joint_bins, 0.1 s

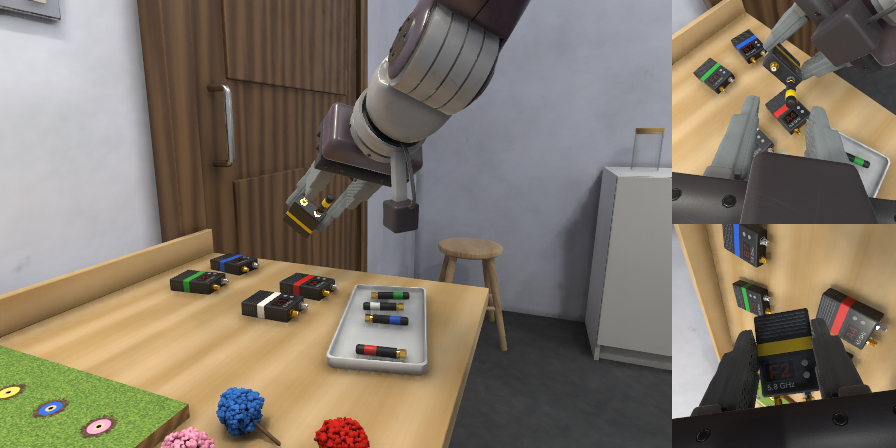R joints -9 64 22 70 147 19 116, 636 -58 111, 60 27 -75, -73 -21 -65, 44. L joints -8 28 95 25 126 34 -168, 562 20 154, 65 -54 -54, -74 -62 -27, 41. Torso joints 821. Camera 350 485 228, 40 -89 -22, -91 -41 -1

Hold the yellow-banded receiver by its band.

128 128 128 128 128 128 128 93 128 128 128 128 128 128 128 110 128
